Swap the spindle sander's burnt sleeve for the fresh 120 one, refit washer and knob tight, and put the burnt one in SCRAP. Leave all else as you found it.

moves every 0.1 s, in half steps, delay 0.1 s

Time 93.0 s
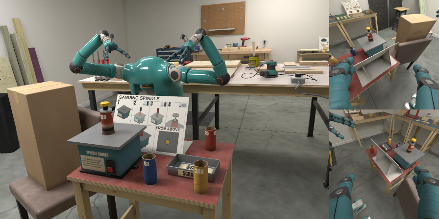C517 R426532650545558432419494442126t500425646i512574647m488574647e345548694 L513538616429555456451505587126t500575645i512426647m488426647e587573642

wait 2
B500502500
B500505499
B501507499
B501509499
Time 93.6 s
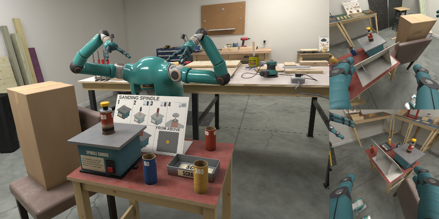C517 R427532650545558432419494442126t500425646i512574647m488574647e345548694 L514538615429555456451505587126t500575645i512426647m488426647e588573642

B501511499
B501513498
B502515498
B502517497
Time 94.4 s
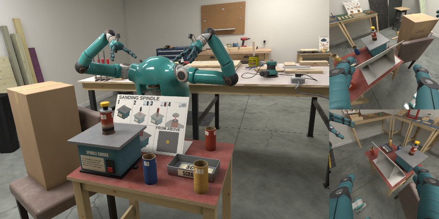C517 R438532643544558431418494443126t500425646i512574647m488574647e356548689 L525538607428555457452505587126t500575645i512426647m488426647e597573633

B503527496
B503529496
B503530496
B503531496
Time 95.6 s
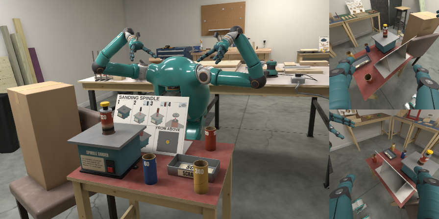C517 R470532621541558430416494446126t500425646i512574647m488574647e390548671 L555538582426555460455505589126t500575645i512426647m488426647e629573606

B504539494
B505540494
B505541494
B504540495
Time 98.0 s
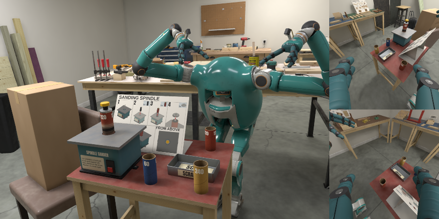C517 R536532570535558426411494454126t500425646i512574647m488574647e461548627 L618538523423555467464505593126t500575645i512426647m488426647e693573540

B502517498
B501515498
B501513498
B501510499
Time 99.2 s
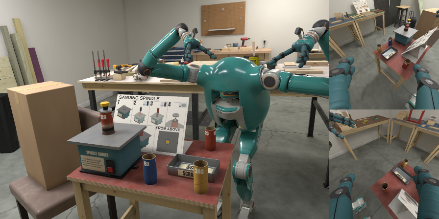C517 R544532564534558426411494455126t500425646i512574647m488574647e470548621 L624538516423555468465505594126t500575645i512426647m488426647e701573531

B501507494
B501508493
B501509491
B502511490
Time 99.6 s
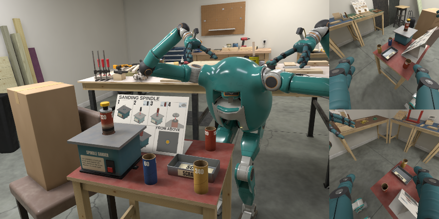C517 R545532563532558425410494457126t500425646i512574647m488574647e472548621 L624538513422555469467505594126t500575645i512426647m488426647e701573527

B502513489
B502514488
B502515486
B503517485
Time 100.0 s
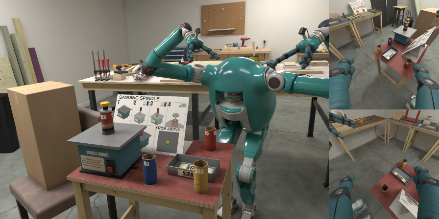C517 R546532561530558424408494460126t500425646i512574647m488574647e475548622 L624538509421555472470505595126t500575645i512426647m488426647e701573520

B503519484
B503520483
B503521481
B503522480
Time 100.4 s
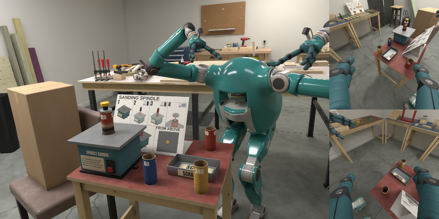C517 R548532559526558423407494464126t500425646i512574647m488574647e480548622 L623538503420555476474505597126t500575645i512426647m488426647e701573510

B504523479
B504524478
B504526477
B504527476
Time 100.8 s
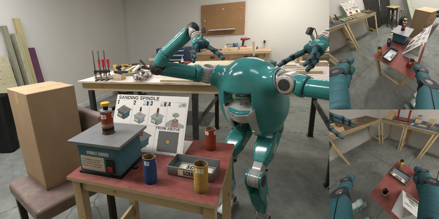C517 R551532555521558421404494471126t500425646i512574647m488574647e487548623 L622538494418555482481505598126t500575645i512426647m488426647e700573497

B505528475
B505529474
B505530473
B505532472
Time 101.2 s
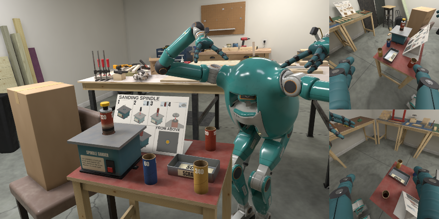C517 R553532551514558420402494479126t500425646i512574647m488574647e495548624 L619538484417555488489505599126t500575645i512426647m488426647e698573482

B505532471
B506533470
B506534470
B506535469
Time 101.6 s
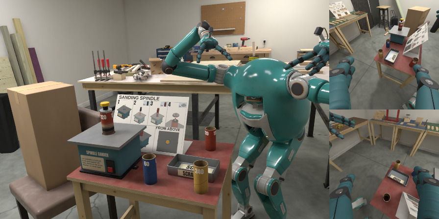C517 R556532545507558419401494487126t500425646i512574647m488574647e504548623 L616538473416555496498505600126t500575645i512426647m488426647e694573464

B506535469
B506536468
B506537467
B506538466
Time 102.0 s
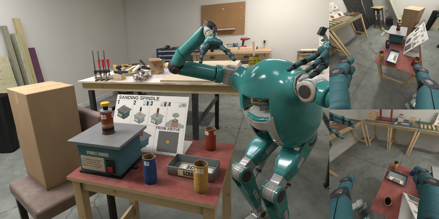C517 R558532539499558418400494497126t500425646i512574647m488574647e514548622 L611538461416555504508505600126t500575645i512426647m488426647e688573445

B507538466
B507538465
B507539465
B507539465
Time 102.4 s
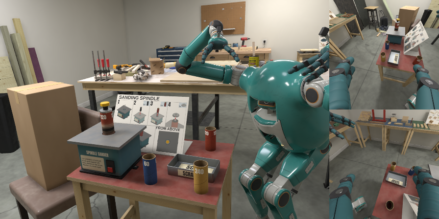C517 R560532533492558419400494506126t500425646i512574647m488574647e525548619 L605538451417555511517505598126t500575645i512426647m488426647e679573425

B507540465
B506540464
B507540464
B507540464
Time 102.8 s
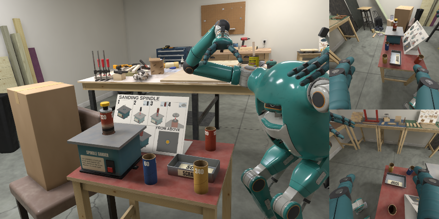C517 R561532526483558420402494517126t500425646i512574647m488574647e535548615 L597538439419555520528505596126t500575645i512426647m488426647e667573405

B507541464
B507541464
B507541464
B507540463
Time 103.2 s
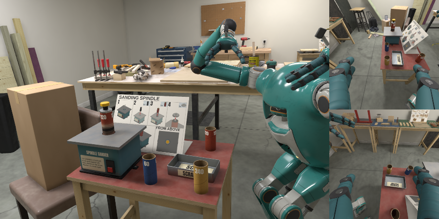C517 R561532518473558423405494529126t500425646i512574647m488574647e546548610 L586538427422555530539505592126t500575645i512426647m488426647e654573387

B507540463
B507540464
B507541464
B507540465
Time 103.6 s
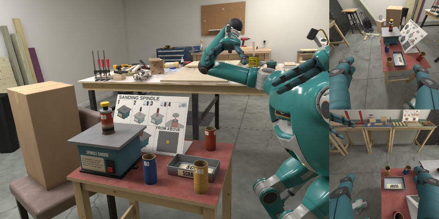C517 R561532510465558427408494540126t500425646i512574647m488574647e556548604 L575538418426555539549505587126t500575645i512426647m488426647e638573370

B507539465
B507539465
B507539465
B506538466
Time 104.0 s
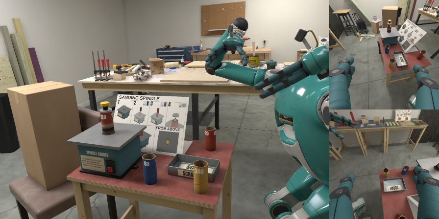C517 R559532503457558431413494549126t500425646i512574647m488574647e564548597 L564538409430555547558505581126t500575645i512426647m488426647e621573355

B506538466
B506537466
B506537467
B506536468
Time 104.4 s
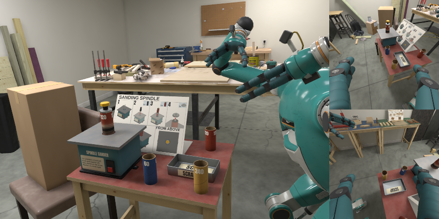C517 R557532497450558436419494558126t500425646i512574647m488574647e572548589 L552538403436555554567505574126t500575645i512426647m488426647e603573343

B506535469
B506534469
B506534470
B506533471
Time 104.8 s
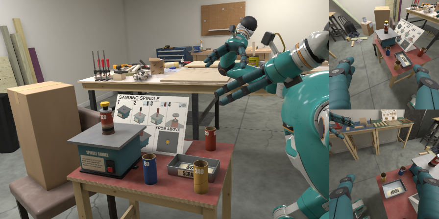C517 R555532491445558440424494565126t500425646i512574647m488574647e579548581 L542538398440555559573505569126t500575645i512426647m488426647e585573333

B505531472
B505530473
B505529474
B505529474
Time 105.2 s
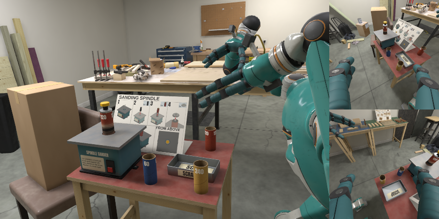C517 R552532486440558445430494571126t500425646i512574647m488574647e583548574 L531538395446555564578505562126t500575645i512426647m488426647e569573326

B504528475
B504527476
B504525478
B504524479
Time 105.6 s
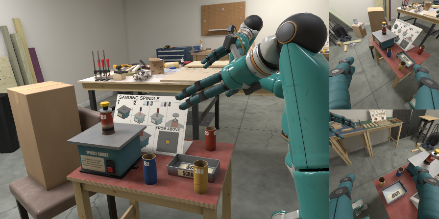C517 R549532481435558451436494577126t500425646i512574647m488574647e587548567 L521538392451555568583505555126t500575645i512426647m488426647e554573321

B504523480
B503521481
B503520482
B503519483
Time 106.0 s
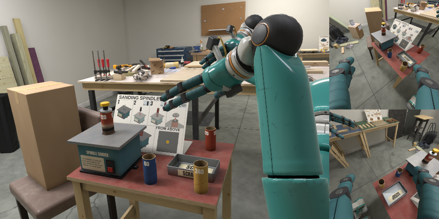C517 R547532478432558455441494581126t500425646i512574647m488574647e590548561 L513538391456555571586505550126t500575645i512426647m488426647e541573318

B503517484
B502516486
B502514487
B502513488
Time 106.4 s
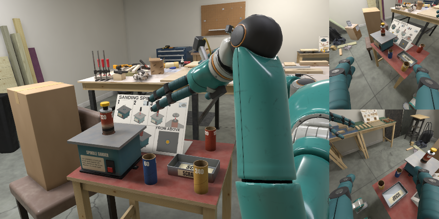C517 R545532476430558458445494583126t500425646i512574647m488574647e592548556 L507538390459555573589505546126t500575645i512426647m488426647e531573316

B502512489
B502511491
B501509493
B501507494
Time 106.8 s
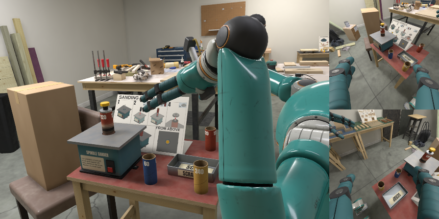C517 R543532474429558460447494585126t500425646i512574647m488574647e593548553 L502538390461555574590505543126t500575645i512426647m488426647e525573315

B501505495
B500504496
B500503497
hold
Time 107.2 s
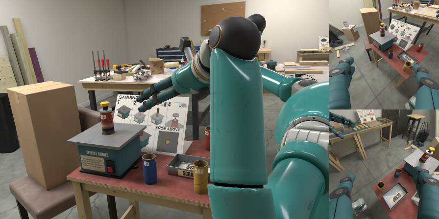C517 R543532474428558461449494586126t500425646i512574647m488574647e594548551 L501538390462555575591505542126t500575645i512426647m488426647e521573314

B501503497
B502508491
B503516484
B504522477
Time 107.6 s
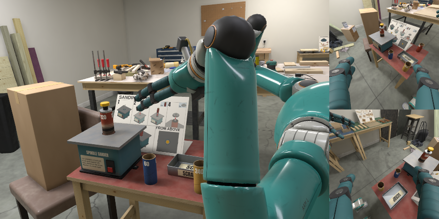C517 R543532474428558462450494587126t500425646i512574647m488574647e594548550 L499538391464555575591505540126t500575645i512426647m488426647e519573314

B505527471
B506531467
B507533465
B507533465
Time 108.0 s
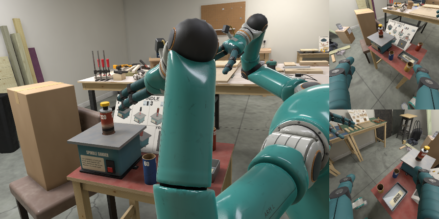C517 R539532471425558469458494591126t500425646i512574647m488574647e598548544 L488538392471555578595505532126t500575645i512426647m488426647e503573315

B506531467
B505528470
B505524474
B504519480
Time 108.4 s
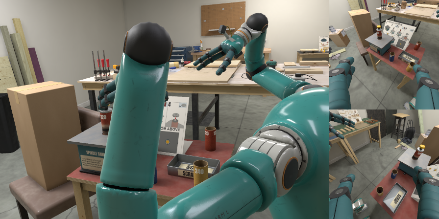C517 R536532469422558476466494594126t500425646i512574647m488574647e601548535 L478538395478555581597505523126t500575645i512426647m488426647e483573317

B502512487
B501505494
hold
B500500499
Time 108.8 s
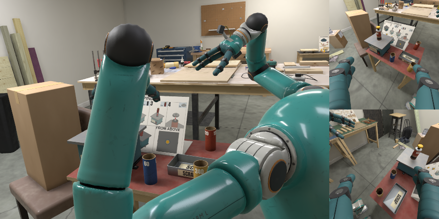C517 R534532468421558479471494595126t500425646i512574647m488574647e602548531 L473538397481555582598505519126t500575645i512426647m488426647e475573319

B500502498
B500504497
B501505496
B501505495
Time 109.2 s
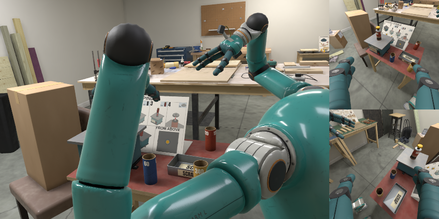C517 R534532468421558480471494596126t500425646i512574647m488574647e602548531 L473538397482555582598505518126t500575645i512426647m488426647e474573319

B501505494
B501506493
B501507492
B501508492
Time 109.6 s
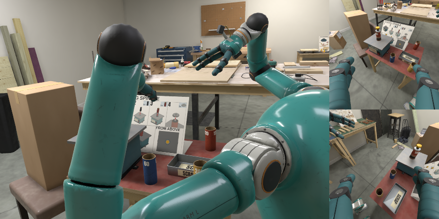C517 R534532468421558481473494596126t500425646i512574647m488574647e603548530 L471538398483555582599505516126t500575645i512426647m488426647e471573320

B502509491
B502509490
B502509490
B502510490
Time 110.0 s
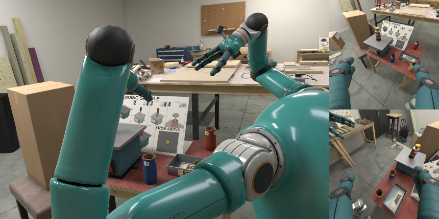C517 R532532467420558484476494597126t500425646i512574647m488574647e604548527 L467538400486555583599505514126t500575645i512426647m488426647e466573321

B502510490
B501510489
B502510489
B502511489
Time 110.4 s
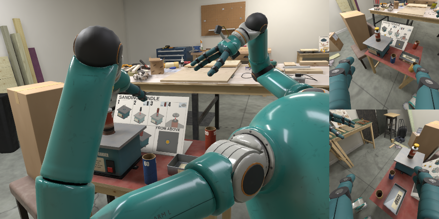C517 R531532467420558486479494598126t500425646i512574647m488574647e604548524 L464538401489555583599505510126t500575645i512426647m488426647e460573323

B502511489
B502510489
B502510489
B502510489
